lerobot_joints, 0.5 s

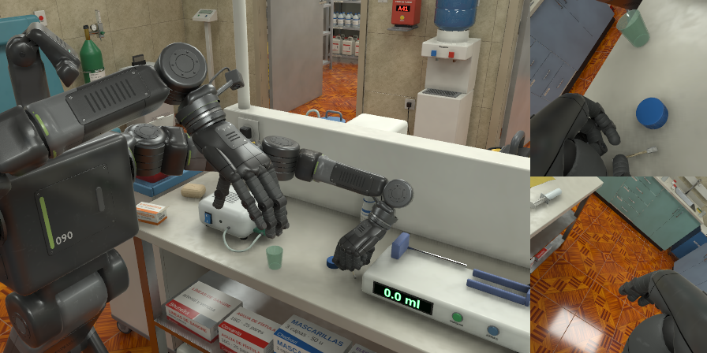R joints 126 10 -89 83 -91 90 -107, 473 38 393, 0 0 -100, 100 0 0, 96, tips 15 -12 123, 21 106 124, 4 106 125, -13 107 122, -28 104 102. L joints 70 55 -74 44 109 -106 -133, 428 481 14, 0 0 -100, 55 84 0, 4, tips 18 -33 106, 18 -61 108, 6 -44 74, -10 -41 66, -21 -39 59. Torso joints 332. Camera 893 -465 750, -55 72 -42, 80 60 -3
{"right_j1.pos": 126.5, "right_j2.pos": 10.3, "right_j3.pos": -89.2, "right_j4.pos": 82.8, "right_j5.pos": -91.5, "right_j6.pos": 90.3, "right_j7.pos": -107.5, "right_grip.pos": 100, "right_thumb_x.pos": 14.9, "right_thumb_y.pos": -12.0, "right_thumb_z.pos": 123.1, "right_index_x.pos": 21.1, "right_index_y.pos": 105.6, "right_index_z.pos": 124.2, "right_middle_x.pos": 3.9, "right_middle_y.pos": 106.3, "right_middle_z.pos": 125.3, "right_ring_x.pos": -12.6, "right_ring_y.pos": 106.7, "right_ring_z.pos": 121.6, "right_little_x.pos": -28.2, "right_little_y.pos": 104.3, "right_little_z.pos": 102.2, "left_j1.pos": 70.1, "left_j2.pos": 54.9, "left_j3.pos": -74.4, "left_j4.pos": 44.5, "left_j5.pos": 109.2, "left_j6.pos": -106.2, "left_j7.pos": -133.1, "left_grip.pos": 4, "left_thumb_x.pos": 17.7, "left_thumb_y.pos": -33.2, "left_thumb_z.pos": 105.9, "left_index_x.pos": 18.2, "left_index_y.pos": -60.9, "left_index_z.pos": 108.3, "left_middle_x.pos": 6.4, "left_middle_y.pos": -43.6, "left_middle_z.pos": 73.9, "left_ring_x.pos": -9.8, "left_ring_y.pos": -40.5, "left_ring_z.pos": 65.6, "left_little_x.pos": -21.2, "left_little_y.pos": -39.0, "left_little_z.pos": 59.3, "t1.pos": 331.7}

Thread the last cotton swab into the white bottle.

{"right_j1.pos": 126.5, "right_j2.pos": 10.3, "right_j3.pos": -89.2, "right_j4.pos": 82.8, "right_j5.pos": -91.5, "right_j6.pos": 90.3, "right_j7.pos": -107.5, "right_grip.pos": 100, "right_thumb_x.pos": 14.9, "right_thumb_y.pos": -12.0, "right_thumb_z.pos": 123.1, "right_index_x.pos": 21.1, "right_index_y.pos": 105.6, "right_index_z.pos": 124.2, "right_middle_x.pos": 3.9, "right_middle_y.pos": 106.3, "right_middle_z.pos": 125.3, "right_ring_x.pos": -12.6, "right_ring_y.pos": 106.7, "right_ring_z.pos": 121.6, "right_little_x.pos": -28.2, "right_little_y.pos": 104.3, "right_little_z.pos": 102.2, "left_j1.pos": 68.8, "left_j2.pos": 53.8, "left_j3.pos": -74.3, "left_j4.pos": 42.7, "left_j5.pos": 108.8, "left_j6.pos": -105.2, "left_j7.pos": -134.6, "left_grip.pos": 4, "left_thumb_x.pos": 17.7, "left_thumb_y.pos": -33.0, "left_thumb_z.pos": 105.9, "left_index_x.pos": 18.2, "left_index_y.pos": -60.9, "left_index_z.pos": 108.2, "left_middle_x.pos": 6.4, "left_middle_y.pos": -43.7, "left_middle_z.pos": 74.0, "left_ring_x.pos": -9.9, "left_ring_y.pos": -40.5, "left_ring_z.pos": 65.2, "left_little_x.pos": -20.9, "left_little_y.pos": -39.2, "left_little_z.pos": 59.3, "t1.pos": 331.7}
